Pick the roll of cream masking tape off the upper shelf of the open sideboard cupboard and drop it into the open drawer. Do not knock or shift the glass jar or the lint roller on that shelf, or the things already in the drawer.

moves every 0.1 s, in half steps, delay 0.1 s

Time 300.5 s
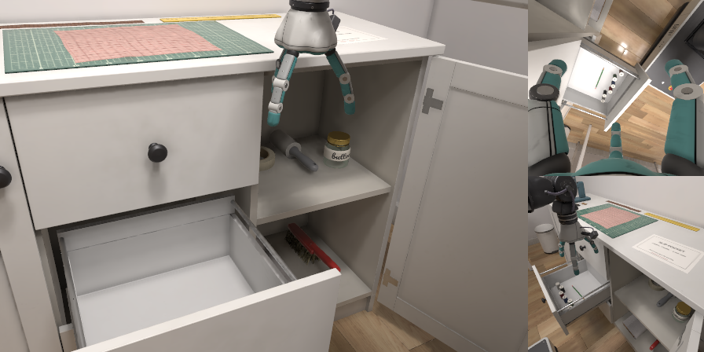C528 R517562431500600501545500411142t500418647i571541647m429541647e532501411

hold
R507500499503504500500t500504500i497498500m503498500
R521500497507508499500t500507500i494497500m506497500
R534498500513514499500t500510500i491495500m509495500
R542498503517520498500t500510500i491495500m509495500
R545496512521522500500t500509500i491495500m509495500
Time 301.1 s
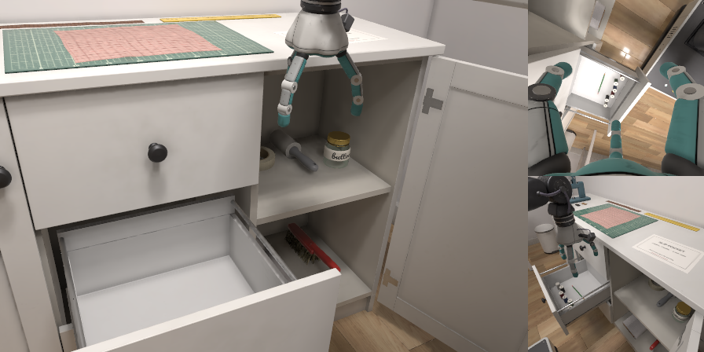C528 R523562431501600507537507407130t500427647i563537647m437537647e536501408

R544494523523524502500t500507500i491495500m509495500
R543492531523526502500t500505500i491495500m509495500
R540490537524526503500t500505500i491495500m509495500
R533488541524522503500t500506500i491494500m509494500
R527488543521520503500t500507500i491494500m509494500
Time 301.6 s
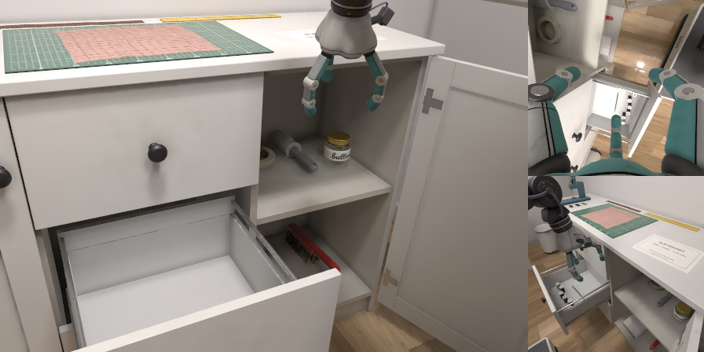C528 R535559440503595530513529405100t500438647i549528647m451528647e547501402

R520490541517516504500t500508500i491494500m509494500
R513490536513512502500t500508500i490495500m510495500
R508494525508508501500t500508500i490494500m510494500
Rt500508500i489494500m511494500
Rt500508500i495497500m505497500
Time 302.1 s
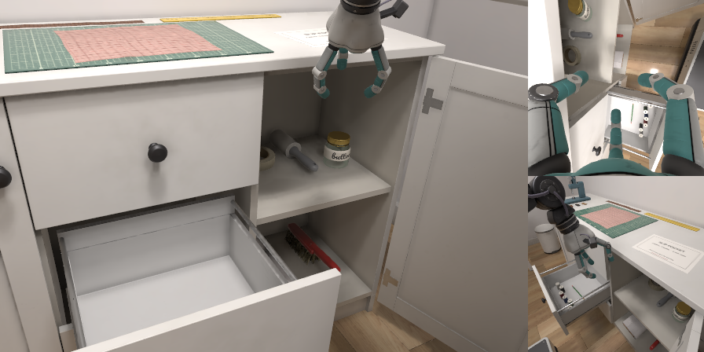C528 R539557449505592539503538408071t500450647i535520647m465520647e549501404

Rt500509500i495497500m505497500
R500500500t500510500
Rt500501499i497499499m503499499
Rt500506498i491495497m509495497
Rt500503500i500500499m500500499
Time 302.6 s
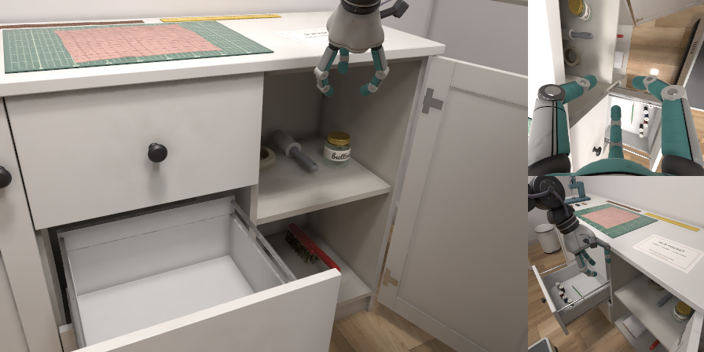C528 R538557449505592539503539408057t500459647i530517647m470517647e549501404

R500504500i501501500m499501500
R500512500t500499501i502501501m498501501e500512500
R500520500t500505499i494496499m506496499e500520500
R500528500t500502500i501501501m499501501e500528500
R500534500e500534500
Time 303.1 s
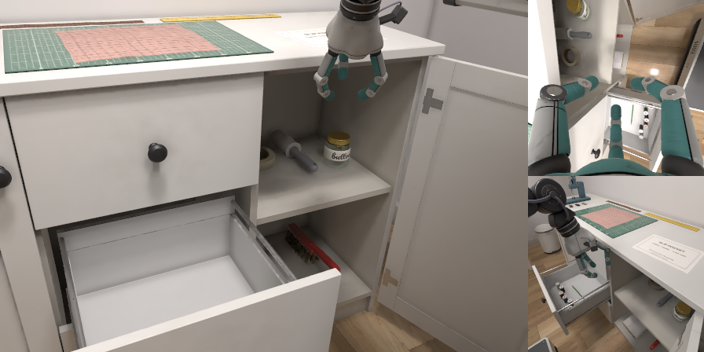C528 R539561449505592539503539408047t500465646i526515646m474515646e549505404

R500542500e498538501
R500548500e500542503
R500554500e500544506
R500556500e500544506
R500554500e500544503
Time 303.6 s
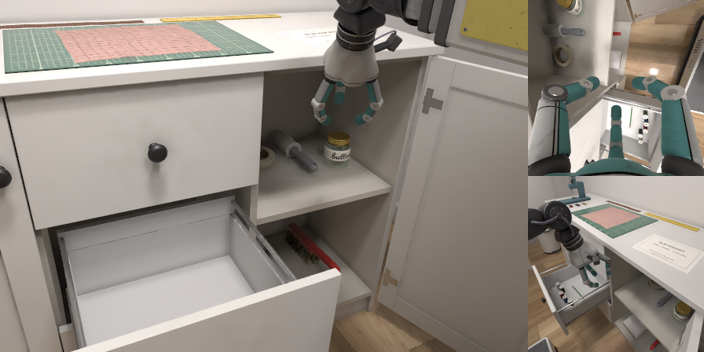C528 R539572449505593538503537407054t500465647i530518647m470518647e549514405

R499554498e498544501
R499552498e500544500
R500554500e500544503
R500554500e500544503
R500554500e500544503
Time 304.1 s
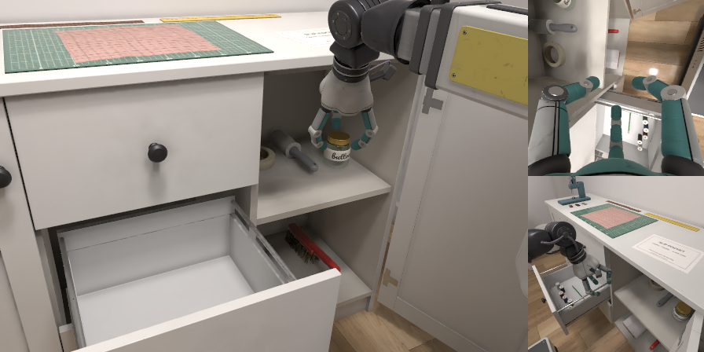C528 R538586448505593537503537407054t500465647i530518647m470518647e549529405

R500554500e498544501
R500554500e500544503
R500554500e500544503
R500554500e500544503
R500556500e500544503
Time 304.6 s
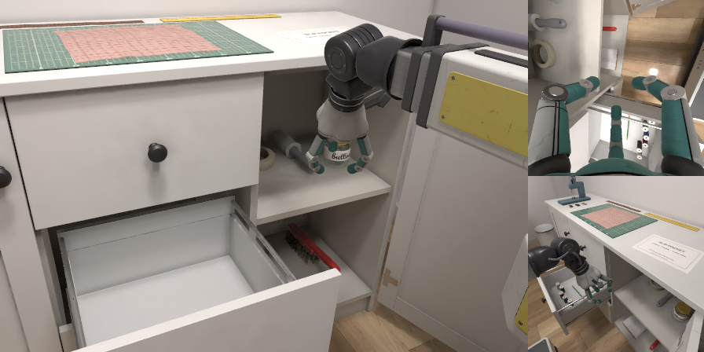C528 R539599448505593537503537407054t500465647i530518647m470518647e549542405

R500556500e500544503
R500556500e498544501
R500554500e498544501
R500554500e500544500
R500552500e500544500
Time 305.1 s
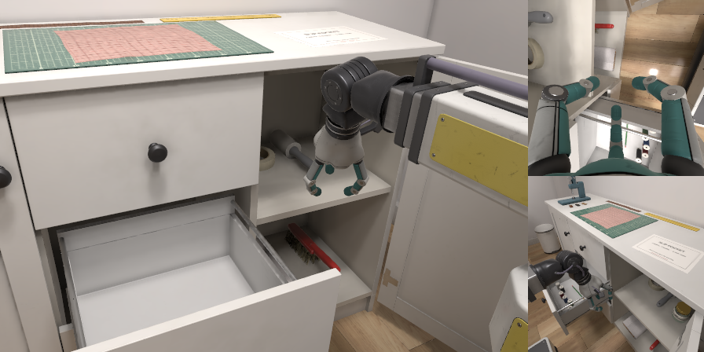C528 R539611448505593537503537407054t500465647i530518647m470518647e549554405

R500554500e498544501
R500554500e498544501
R500554500e498544501
R500552500e500544500
R500554500e498544501
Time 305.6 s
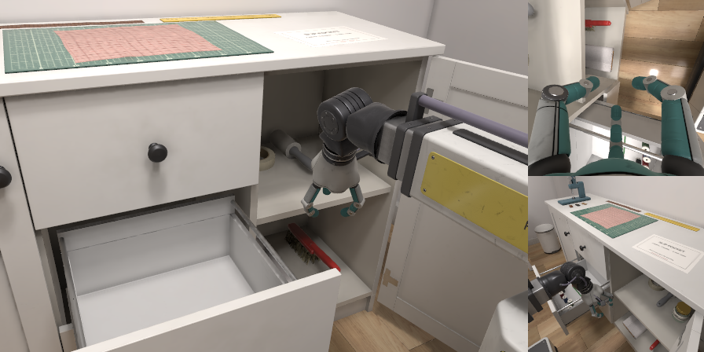C528 R539624449505593537503537407054t500465647i530518647m470518647e549567405

R500554500e498544501
R500554500e498544501
R500550500e499544498
R500544500e499544496
R500534500e499536496
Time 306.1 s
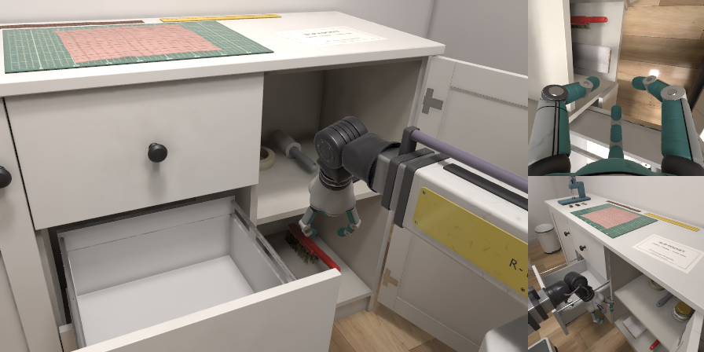C528 R539636449505592538503538408054t500465647i530518647m470518647e549579404

R500522500e500524497
R500512500e500512500
hold
hold
R498498504
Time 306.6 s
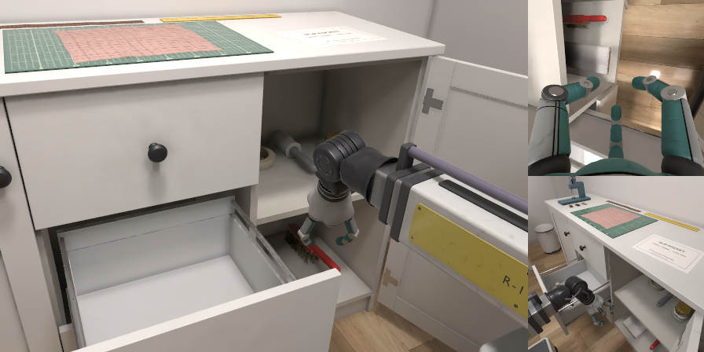C528 R538639449505592539503539408054t500465647i530518647m470518647e549583404

R490498519501498502500
R483496539505496503500
R475494559508494503500
R469492574508492503500
R464490584510492505500
